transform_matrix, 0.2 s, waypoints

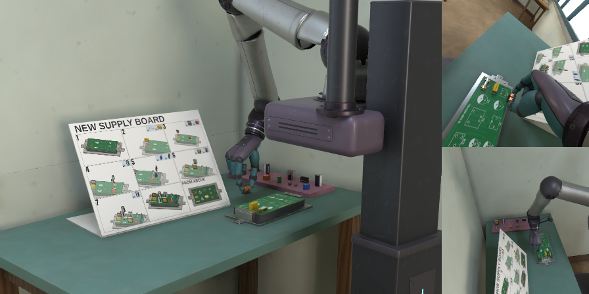R 429 -25 82, -5 -4 -100, -7 100 -4, 11, tips 15 28 125, 15 64 125, 7 44 68, -10 41 61, -21 41 55. Base. Camera -822 1010 513, 78 -59 -20, -60 -80 0
matrix: -0.997 -0.066 -0.045 0.429 -0.064 0.997 -0.045 -0.025 0.048 -0.042 -0.998 0.082; gripper: 0.011; thumb: 0.015 0.028 0.125; index: 0.015 0.064 0.125; middle: 0.007 0.044 0.068; ring: -0.010 0.041 0.061; little: -0.021 0.041 0.055
base: 0.000 0.000 0.000

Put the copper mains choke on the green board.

matrix: -0.984 -0.170 -0.053 0.410 -0.167 0.985 -0.052 -0.008 0.061 -0.042 -0.997 0.065; gripper: 0.000; thumb: 0.015 0.034 0.123; index: 0.016 0.059 0.124; middle: 0.007 0.044 0.069
